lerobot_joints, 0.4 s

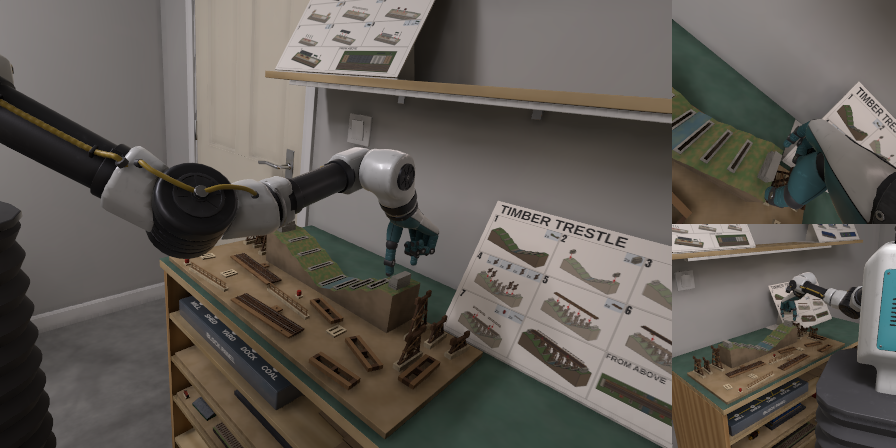R joints 31 52 62 42 -64 2, 491 -668 145, 0 -1 -100, 91 -41 1, 44, tips 15 7 124, 15 88 126, 7 44 74, -10 40 66, -22 39 59. Torso joints 410. Base. Camera -244 -770 462, 90 30 -32, 35 -93 9
{"j1.pos": 30.6, "j2.pos": 52.1, "j3.pos": 62.4, "j4.pos": 42.0, "j5.pos": -64.0, "j6.pos": 2.1, "grip.pos": 46, "thumb_x.pos": 15.0, "thumb_y.pos": 6.6, "thumb_z.pos": 124.5, "index_x.pos": 14.9, "index_y.pos": 87.5, "index_z.pos": 125.8, "middle_x.pos": 6.5, "middle_y.pos": 43.5, "middle_z.pos": 73.9, "ring_x.pos": -10.0, "ring_y.pos": 39.9, "ring_z.pos": 65.9, "little_x.pos": -21.5, "little_y.pos": 39.3, "little_z.pos": 59.4, "t1.pos": 410.3, "forward.pos": 0.0, "left.pos": 0.0, "turn_left.pos": 0.0}

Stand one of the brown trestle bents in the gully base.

{"j1.pos": 26.0, "j2.pos": 54.7, "j3.pos": 66.9, "j4.pos": 45.4, "j5.pos": -63.7, "j6.pos": 3.9, "grip.pos": 47, "thumb_x.pos": 15.1, "thumb_y.pos": 5.5, "thumb_z.pos": 124.4, "index_x.pos": 14.9, "index_y.pos": 88.2, "index_z.pos": 125.7, "middle_x.pos": 6.5, "middle_y.pos": 43.5, "middle_z.pos": 74.0, "ring_x.pos": -10.0, "ring_y.pos": 40.0, "ring_z.pos": 66.0, "little_x.pos": -20.9, "little_y.pos": 39.2, "little_z.pos": 59.0, "t1.pos": 410.3, "forward.pos": -0.1, "left.pos": -0.1, "turn_left.pos": 0.0}
